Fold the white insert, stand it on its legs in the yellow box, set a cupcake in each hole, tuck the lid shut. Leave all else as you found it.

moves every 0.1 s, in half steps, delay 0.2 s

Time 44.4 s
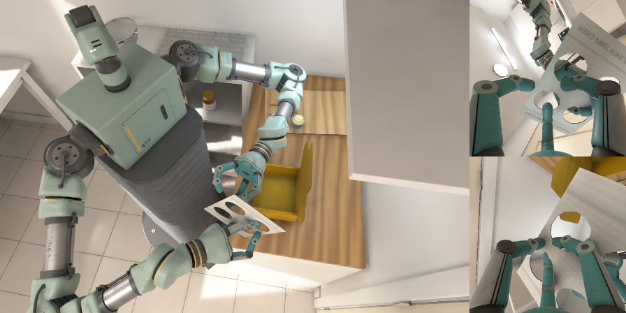C561 R513682298586532541468469590010t500487642i511508644m490508644e398680251 L496671315446491416501599489044t500530633i526485633m475485633e548686430

L508500519
hold
hold
hold
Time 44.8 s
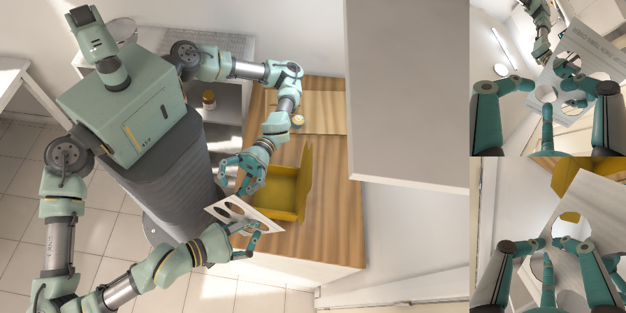C561 R513682299586532541468469590010t500488642i511508644m490508644e398680251 L498671319446491416501599489044t500530633i526485633m475485633e547688435

R498494504 L496500501497498500500
R499488506504498499500 L493506504496498501500
R499480508507494496500t500507497i483487486m518486485 L487518503493494504500
R499474511512492495500 L483532504487492506500
R499468511516490494500 L477550506478490508500
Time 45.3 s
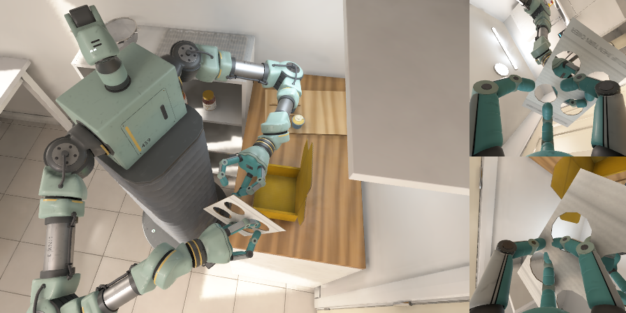C561 R513682299586531541468469590009t500488642i510508644m490508644e398680251 L498672319446490416501599488044t500530633i526485633m474485633e546689436

R499462514519488492500 L475564507472490510500
R499462514519488492500 L475570510469490510500
R499464511518488493500e513506503 L478566508469488510500
R499470511515492496500 L476548493474486509500
